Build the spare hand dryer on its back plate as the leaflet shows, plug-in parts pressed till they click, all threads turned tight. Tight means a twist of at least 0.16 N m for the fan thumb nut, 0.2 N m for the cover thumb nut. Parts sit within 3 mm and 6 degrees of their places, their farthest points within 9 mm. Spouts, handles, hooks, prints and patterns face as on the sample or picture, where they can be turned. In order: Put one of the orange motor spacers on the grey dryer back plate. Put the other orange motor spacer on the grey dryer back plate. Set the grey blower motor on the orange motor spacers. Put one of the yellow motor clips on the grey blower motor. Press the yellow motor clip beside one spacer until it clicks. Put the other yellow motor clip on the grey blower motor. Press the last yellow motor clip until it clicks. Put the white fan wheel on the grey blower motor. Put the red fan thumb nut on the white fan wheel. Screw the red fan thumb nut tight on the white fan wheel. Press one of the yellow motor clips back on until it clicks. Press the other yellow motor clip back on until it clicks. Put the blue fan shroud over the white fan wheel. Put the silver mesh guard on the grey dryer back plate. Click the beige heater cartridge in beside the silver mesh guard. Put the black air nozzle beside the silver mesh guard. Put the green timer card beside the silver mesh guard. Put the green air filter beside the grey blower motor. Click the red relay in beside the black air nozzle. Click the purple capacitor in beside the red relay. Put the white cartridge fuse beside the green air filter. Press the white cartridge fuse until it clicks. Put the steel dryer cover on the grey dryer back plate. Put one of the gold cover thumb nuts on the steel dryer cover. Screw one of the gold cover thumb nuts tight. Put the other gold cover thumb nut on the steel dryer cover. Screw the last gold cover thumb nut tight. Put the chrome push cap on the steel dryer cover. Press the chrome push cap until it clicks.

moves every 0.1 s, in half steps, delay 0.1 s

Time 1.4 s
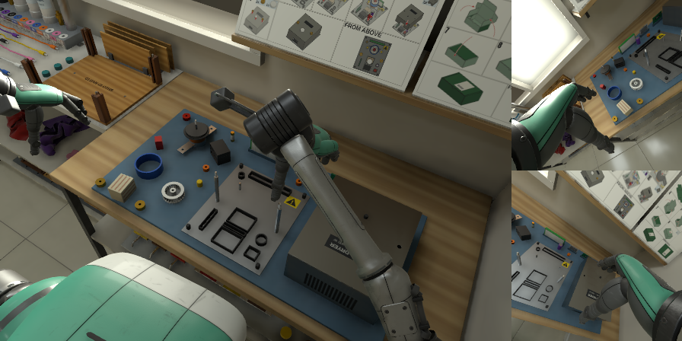C549 R525626354499600500559500581096t515488623i521606624m504606625r487607622l472604602e552615269 L408641390500600500441500419096t515512623i521394624m504394625r487393622l472396602e358661339

hold
R491500505503500506500
R476502515508500517500
R455502526513500531500
R438500534516502543500
R425494538518504554500
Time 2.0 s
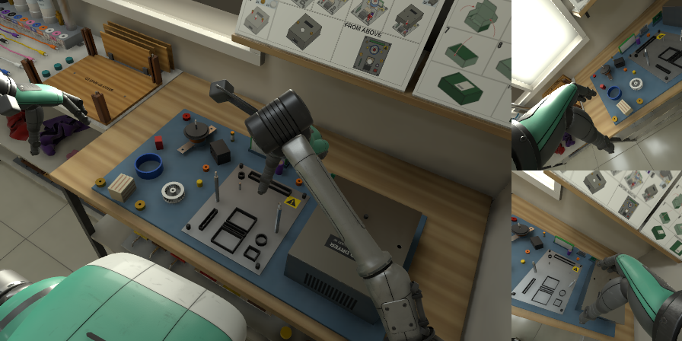C549 R516626359479598508559506581096t515488623i521606624m504606625r487607622l472604602e552618272 L408641390499600500441500419096t515512623i521394624m504394625r487393622l472396602e358661339

R417486537518506563500
R417478535515506568500
R420470529514506570500
R426462524509508571500
R432456521505508569500
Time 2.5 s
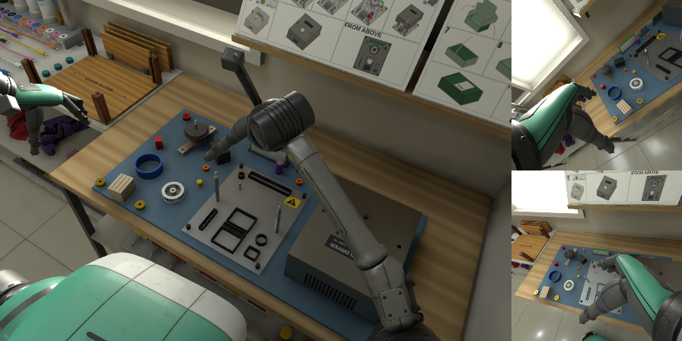C549 R493619368430568522554529579096t515488623i521606624m504606625r487607622l472604602e554625278 L408641390499600500441500419096t515512623i521394624m504394625r487393622l472396602e358661339

R440450518501508571500
R447444514500510572500e505520511
R456440512498510571500
R462438509495508568500
R472436508491506569500
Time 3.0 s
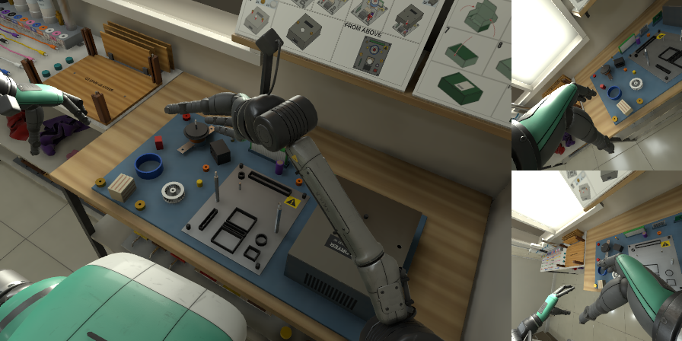C549 R479602372405515529532558575096t515488623i521606624m504606625r487607622l472604602e554631282 L408641390499600500441500419096t515512623i521394624m504394625r487393622l472396602e358661339

R480436508490506570500
R491434508490508570500
R497434508488506569500
R505436509485506569500
R512440510484504567500
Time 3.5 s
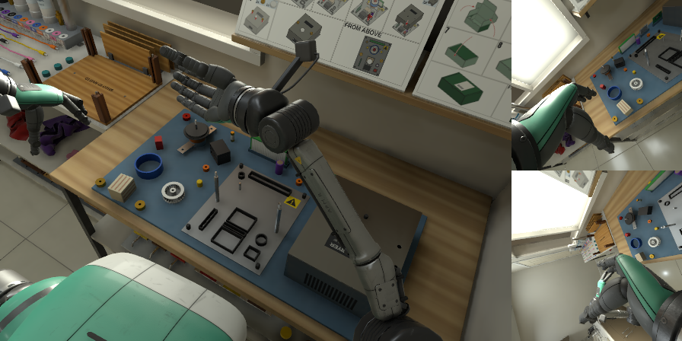C549 R477583375416460536493574567096t515488623i521606624m504606625r487607622l472604602e555635284 L408641390500600500441500419096t515512623i521394624m504394625r487393622l472396602e358661339

R521442510484504567500
R528446512484504567500
R535450511481502567500
R538454511481502567500
R545458513481502567500
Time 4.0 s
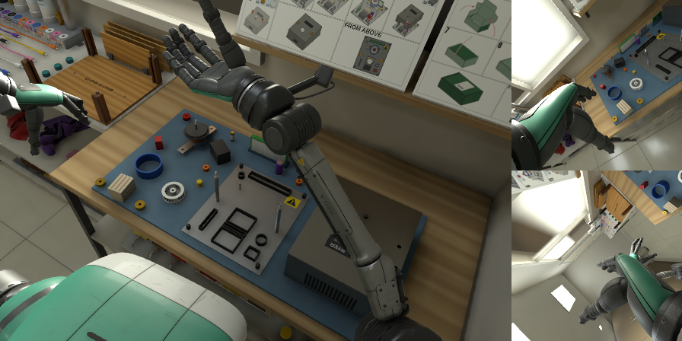C549 R486568379453425547451566556096t515488623i521606624m504606625r487607622l472604602e556636284 L408641390499600500441500419096t515512623i521394624m504394625r487393622l472396602e358661339

R549466514481502567500e508458462
R552474514480500566500
R555478514480500566500
R559486516478500567500
R565490516480502569500 L499498499
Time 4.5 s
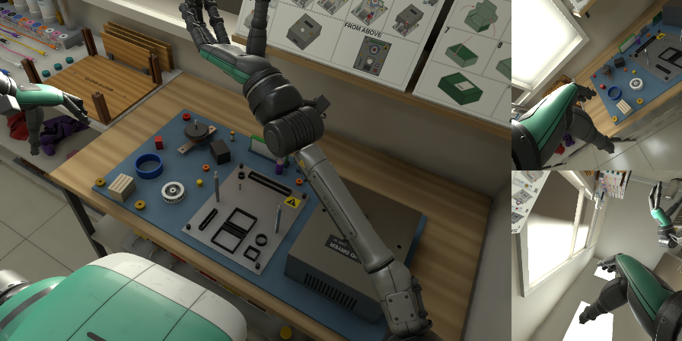C549 R502561383501421561419535547096t515488623i521606624m504606625r487607622l472604602e554620271 L408641390499600500441500419096t515512623i521394624m504394625r487393622l472396602e358661339

R569498517480504569500
R569508517481504567500
R567516516481504567500e488482484
R565524513480504569500e500498494
R561532512480504569500e508508500
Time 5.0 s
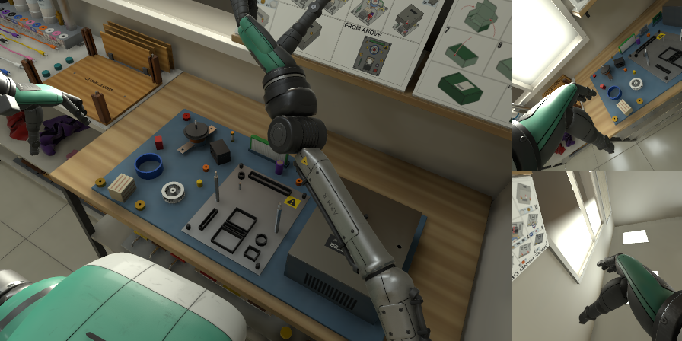C549 R521564387546447572413489548096t515488623i521606624m504606625r487607622l472604602e550611265 L408641390499600500441500419096t515512623i521394624m504394625r487393622l472396602e359661339

R559538510480504566500e515514507
R558544509480506566500e520520509
R554550504481508567500e521524513
R549558503481510567500e519526512
R548562498481510567500e514516506
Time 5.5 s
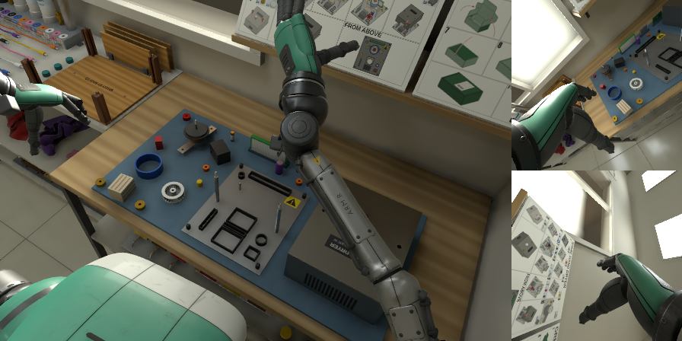C549 R537578389568495573435450557096t515488623i521606624m504606625r487607622l472604602e555617267 L408641390500600500441500419096t515512623i521394624m504394625r487393622l472396602e358661339

R541568494480512566500
R536570488480514566500
R530576482478518565500
R527580477477520563500
R521582469476522562500e506504497
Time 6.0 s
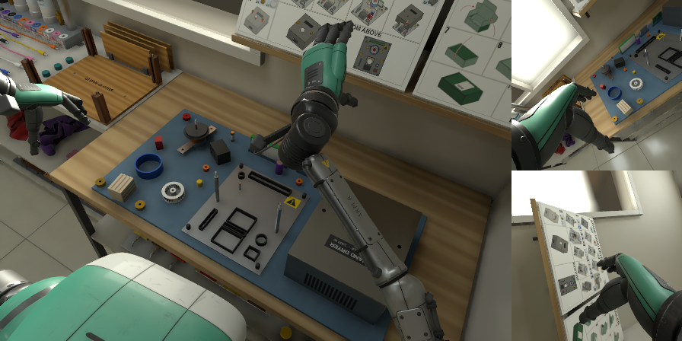C549 R546600385564548560479436574096t515488623i521606624m504606625r487607622l472604602e558620267 L408641390500600500441500419096t515512623i521394624m504394625r487393622l472396602e358661339

R515582464474522560500
R505582456473526559500
R501582449470528559500
R496576443470528553500e506504497
R493568443469528546500e504502496
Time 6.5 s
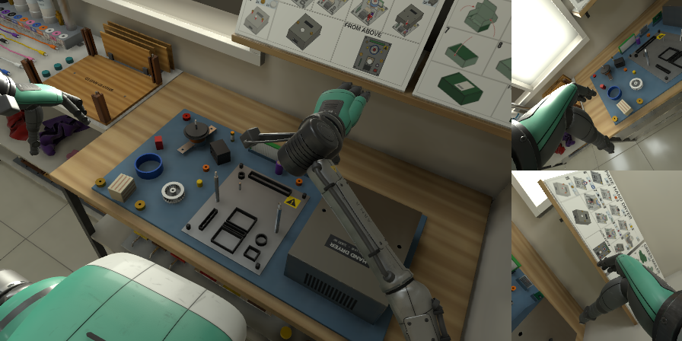C549 R547623373537587531527458586096t515488623i521606624m504606625r487607622l472604602e560622266 L408641390500600500441500419096t515512623i521394624m504394625r487393622l472396602e358661339

R490554449474524536500e503502497
R491538459479518528500
R494522473487512515500
R499508487
hold
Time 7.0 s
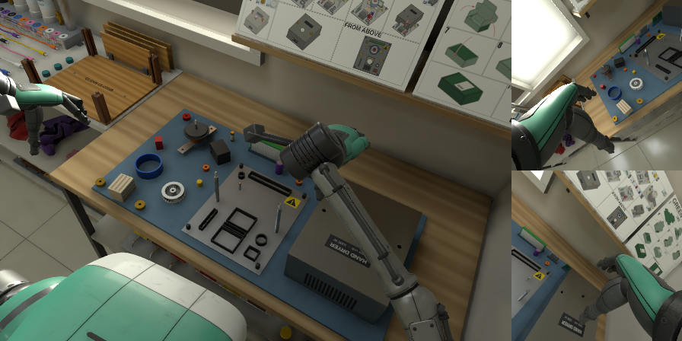C549 R544633363521597513547479586096t515488623i521606624m504606625r487607622l472604602e561623266 L408641390499600500441500419096t515512623i521394624m504394625r487393622l472396602e358661339

R500498500
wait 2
B500501499
B501507495
B501518488
B502531479
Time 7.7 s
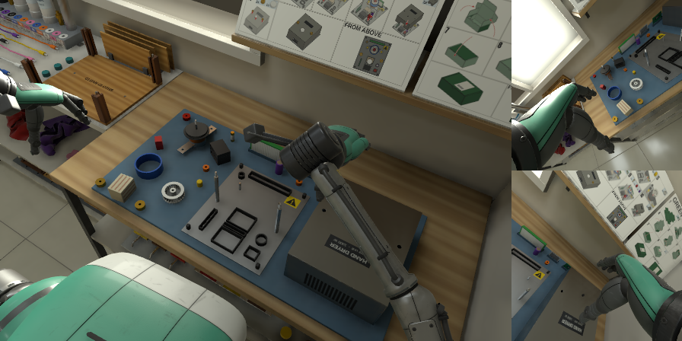C549 R544633362521597513547479585096t515488623i521606624m504606625r487607622l472604602e559623266 L409640391499600501440500420096t515512623i521394624m504394625r487393622l472396602e358661342

B504542471
B505550465
R498500504499500501500 B506555461
B506558459
B506559459
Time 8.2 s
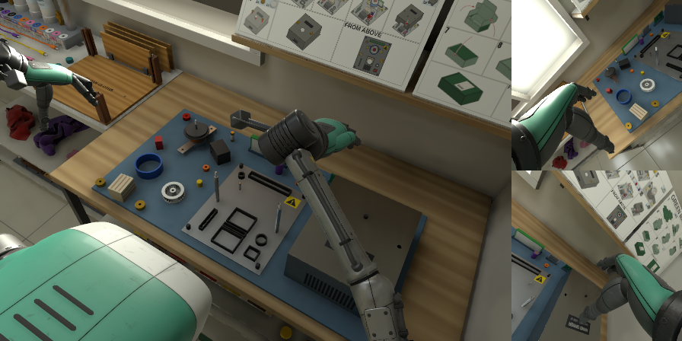C549 R539633368522597510557479580096t515488623i521606624m504606625r487607622l472604602e541623270 L408641412500600500431500427096t515512623i521394624m504394625r487393622l472396602e351661371

B506556460
B505551464
B504543470
B503533477
B502521485
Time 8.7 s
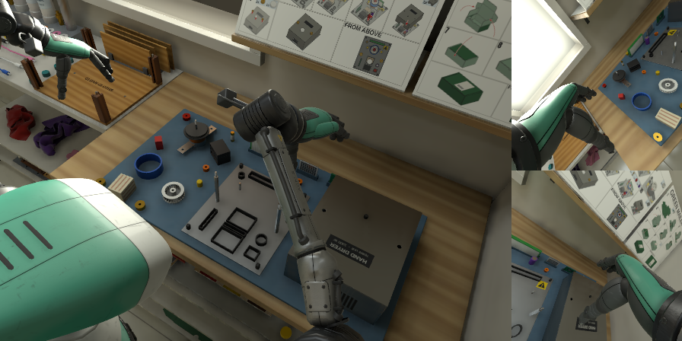C549 R534633374523597506567479572096t515488623i521606624m504606625r487607622l472604602e525623276 L410641435500600500423500437096t515512623i521394624m504394625r487393622l472396602e349661399

R503500494
hold
hold
hold
hold
